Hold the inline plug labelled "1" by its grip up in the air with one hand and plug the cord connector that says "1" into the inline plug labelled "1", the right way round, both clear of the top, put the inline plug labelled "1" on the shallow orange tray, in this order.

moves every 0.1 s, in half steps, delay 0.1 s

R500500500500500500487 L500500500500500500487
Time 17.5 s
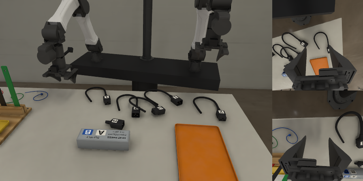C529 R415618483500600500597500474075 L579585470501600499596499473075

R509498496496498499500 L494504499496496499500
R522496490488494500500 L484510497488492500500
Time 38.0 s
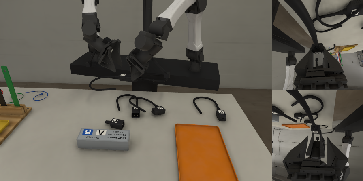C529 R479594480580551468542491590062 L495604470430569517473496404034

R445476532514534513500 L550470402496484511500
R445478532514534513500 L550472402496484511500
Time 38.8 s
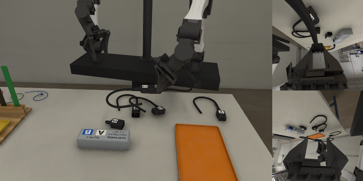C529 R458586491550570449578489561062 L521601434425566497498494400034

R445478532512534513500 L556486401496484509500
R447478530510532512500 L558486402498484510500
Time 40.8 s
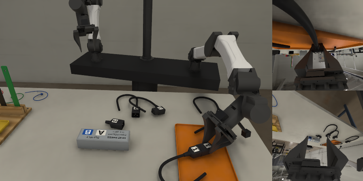C529 R442582500522582447595494530062 L558629382429565471534495406034

hold
L493500496
hold
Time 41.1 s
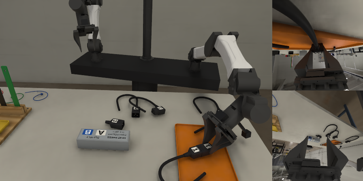C529 R442582500522582447595494530062 L558629381430565471534494406034

L493504496
L493508496
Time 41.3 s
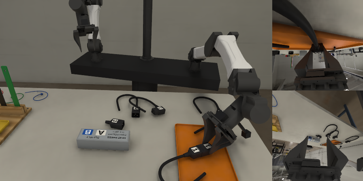C529 R442582500522582447595494530062 L558629381429565471534494406034

hold
L493502496498502502524
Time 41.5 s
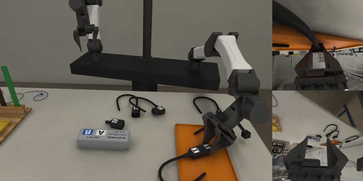C529 R442582500522582447595494530062 L558630381429564470534494406034

hold
hold
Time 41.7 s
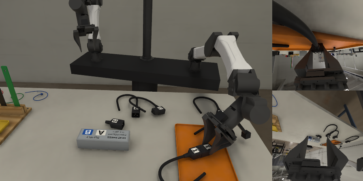C529 R442582500522582447595494530062 L558630381429564471534494406045

hold
L495498497
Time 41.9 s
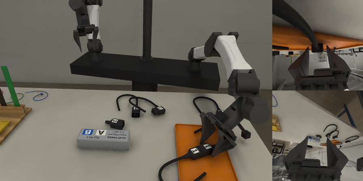C529 R442582500522582447595494530062 L558630381429564471534494406058

L503472496
L511440498496500501500
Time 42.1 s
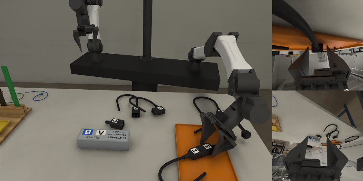C529 R442582500522582447595494530062 L559629381429564470534494406058

L516414501
L529400506
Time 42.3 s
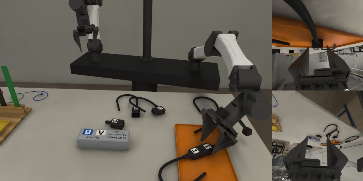C529 R442582500522582447595494530062 L559624382429564470534494406058

L547392509
L556392513
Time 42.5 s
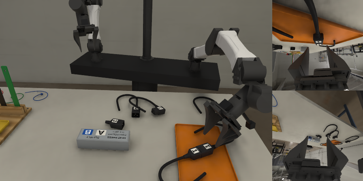C529 R442582500522582447595494530062 L562617383429565471534495406058

L558404518496500501500
L553420519498500500500
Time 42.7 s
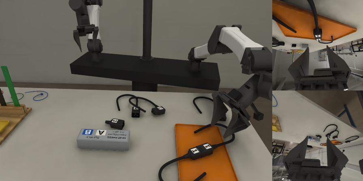C529 R442582500522582447595494530062 L568609385430565470534495406058

L545436517
L537464518
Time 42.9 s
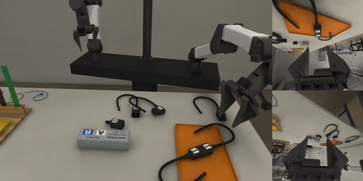C529 R442582500522582447595494530062 L574599386431565468535491407058

L522496515
hold
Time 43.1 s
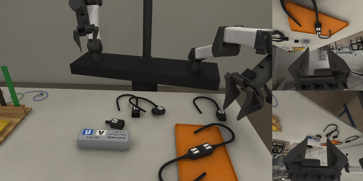C529 R442582500522582447595494530062 L577594387431564468534490407058

hold
L499512514
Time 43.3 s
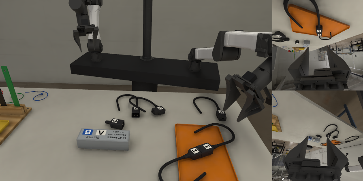C529 R442582500522582447595494530062 L578596386431564467534490407058

hold
hold
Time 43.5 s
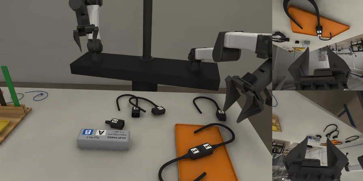C529 R442582500522582447595494530062 L578594386431564466534488407058

hold
hold
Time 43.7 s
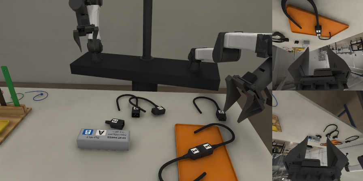C529 R442582500522582447595494530062 L578592384431563464534484407058

hold
hold
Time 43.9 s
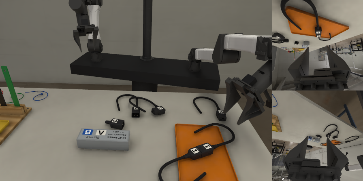C529 R442582500522582447595494530062 L578593384431563463534484408058

hold
hold
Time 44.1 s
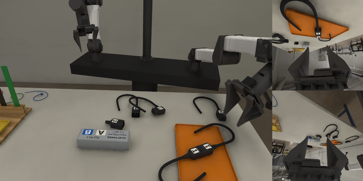C529 R442582500522582447595494530062 L578595384431563464534485407058

L495518538
hold
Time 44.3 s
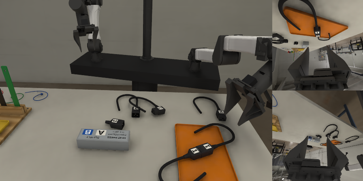C529 R442582500522582447595494530062 L578594384431563464534485407058

hold
hold
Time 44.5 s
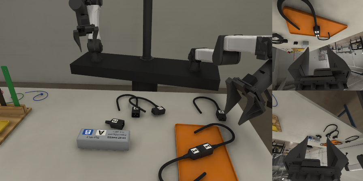C529 R442582500522582447595494530062 L578595384431563464534485407058

hold
hold
hold
hold
hold
hold
R498494502
done
